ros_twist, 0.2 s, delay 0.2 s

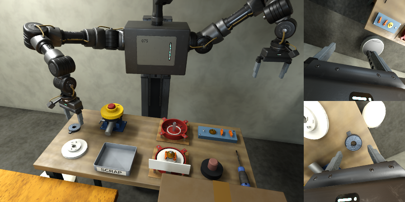R 451 -392 911, 0 1 -100, -47 -88 -1, 78. L 364 518 1147, 0 0 -100, 0 -100 0, 110. Base. Camera 1214 10 1552, -83 -2 -56, -4 100 2

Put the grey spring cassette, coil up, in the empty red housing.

right_twist: {linear: {x: -0.003, y: -0.002, z: -0.005}, angular: {x: 0.00, y: 0.00, z: 0.00}}
right_gripper: {position: 0.078}
left_twist: {linear: {x: 0.000, y: 0.000, z: 0.000}, angular: {x: 0.00, y: 0.00, z: 0.00}}
left_gripper: {position: 0.110}
cmd_vel: {linear: {x: 0.000, y: 0.000}, angular: {z: 0.00}}
